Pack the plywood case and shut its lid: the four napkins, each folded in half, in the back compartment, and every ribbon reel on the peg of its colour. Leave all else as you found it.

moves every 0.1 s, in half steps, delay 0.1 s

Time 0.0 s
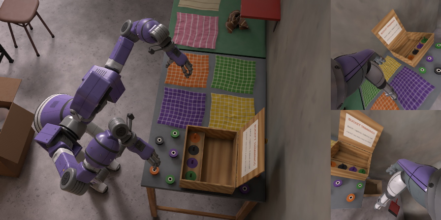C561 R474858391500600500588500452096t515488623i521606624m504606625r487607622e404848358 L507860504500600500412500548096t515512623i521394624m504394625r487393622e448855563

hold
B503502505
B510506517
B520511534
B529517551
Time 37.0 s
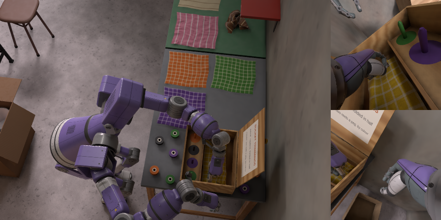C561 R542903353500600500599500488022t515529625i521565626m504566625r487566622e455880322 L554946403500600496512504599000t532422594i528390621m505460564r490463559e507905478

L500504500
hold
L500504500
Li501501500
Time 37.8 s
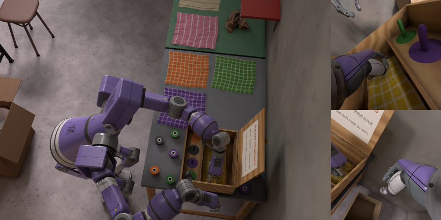C561 R542903353500600500599500488022t515529625i521565626m504566625r487566622e455880322 L554947403500600496512504599000t532422594i529389621m505460564r490463559e507905478

L498504501i500502501
L494504500
L492504500
L490504501
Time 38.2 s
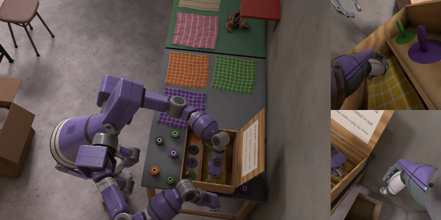C561 R542903353500600500599500488022t515529625i521565626m504566625r487566622e455880322 L553947402500600495512505599000t532422594i529389621m505460564r490463559e507906479

L492504502
L490504503i500503500
L490504503
L490504503
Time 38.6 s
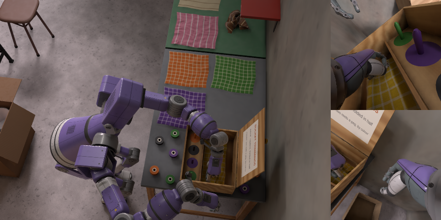C561 R542903353500600500599500488022t515529625i521565626m504566625r487566622e455880322 L552947403500600495511505599000t532422594i529390621m505460564r490463559e507906481

L490504503i500502501
L490504501
L492504502
R500500500 L492504502
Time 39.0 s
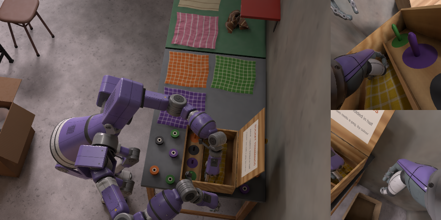C561 R542903353500600500599500488022t515529625i521565626m504566625r487566622e455880322 L550947403500600495511505599000t532422594i528390621m505460564r490463559e507907482

L490504503i501502501
L490504501
L492504500
hold
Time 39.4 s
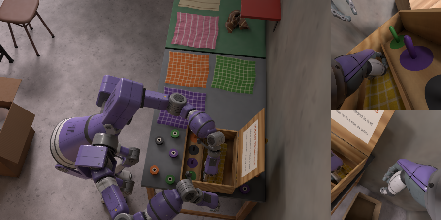C561 R542903353500600500599500488022t515529625i521565626m504566625r487566622e455880322 L548947403500600495511505599000t532422594i529390621m505460564r490463559e507908484

hold
hold
L501498502
L503492503
L505484503
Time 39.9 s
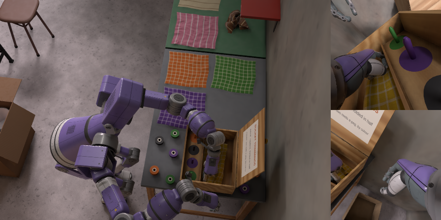C561 R542903353500600500599500488022t515529625i521565626m504566625r487566622e455880322 L548947403500600496512504599000t532422594i529391622m505460564r490463559e507908484

L507476502i500499500
L507468502
L509464504
L511460503
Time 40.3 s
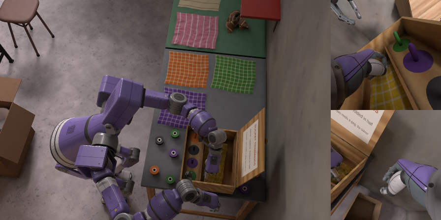C561 R542903353500600500599500488022t515529625i521565626m504566625r487566622e455880322 L549941404500600496512504599000t532422594i529390622m505460564r490463559e508905484

L509462504
L509460504
L509462504
L509470502
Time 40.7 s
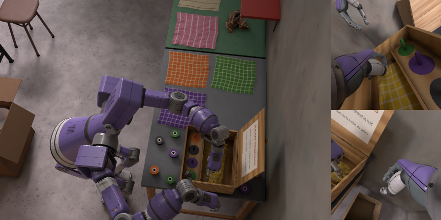C561 R542903353500600500599500488022t515529625i521565626m504566625r487566622e455880322 L552933405500600496512504599000t532422594i529390622m505460564r490463559e508901483

L507478502
L502488501
hold
hold
